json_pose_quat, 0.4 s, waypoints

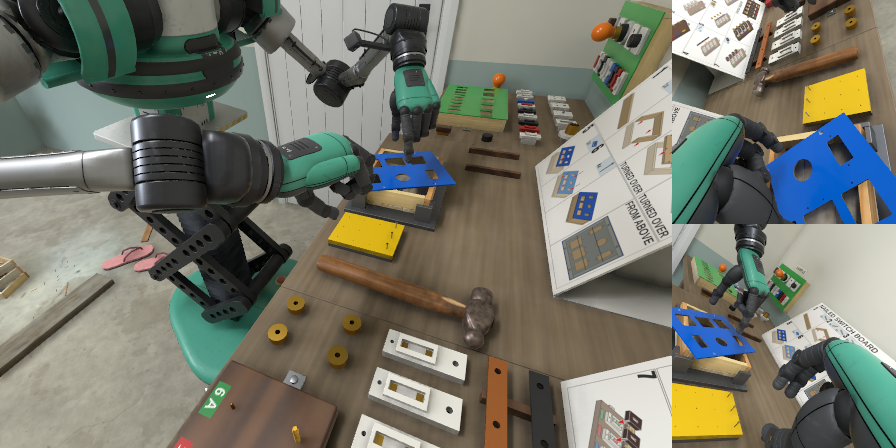R 474 -204 950, 24 44 -87, 43 75 50, 34, tips 15 23 124, 24 71 126, 6 71 125, -10 41 66, -21 39 59. L 491 57 914, 0 0 -100, -48 88 0, 56, tips 15 2 124, 15 -94 125, 7 -44 75, -10 -40 66, -21 -39 59. Base. Camera 604 -530 1185, -31 72 -62, 92 39 -2
{"right": {"position": [0.474, -0.204, 0.950], "rotation": [0.062, 0.249, 0.933, 0.251], "gripper": 0.034, "thumb": [0.015, 0.023, 0.124], "index": [0.024, 0.071, 0.126], "middle": [0.006, 0.071, 0.125], "ring": [-0.010, 0.041, 0.066], "little": [-0.021, 0.039, 0.059]}, "left": {"position": [0.491, 0.057, 0.914], "rotation": [0.002, -0.248, 0.969, -0.001], "gripper": 0.056, "thumb": [0.015, 0.002, 0.124], "index": [0.015, -0.094, 0.125], "middle": [0.007, -0.044, 0.075], "ring": [-0.010, -0.040, 0.066], "little": [-0.021, -0.039, 0.059]}, "base": [0.000, 0.000, 0.000]}

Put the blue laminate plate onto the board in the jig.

{"right": {"position": [0.475, -0.204, 0.950], "thumb": [0.015, 0.022, 0.124], "middle": [0.006, 0.072, 0.125], "little": [-0.021, 0.040, 0.059]}, "left": {"position": [0.492, 0.058, 0.901], "gripper": 0.029, "thumb": [0.015, -0.018, 0.124], "index": [0.015, -0.076, 0.125], "middle": [0.007, -0.044, 0.074]}}
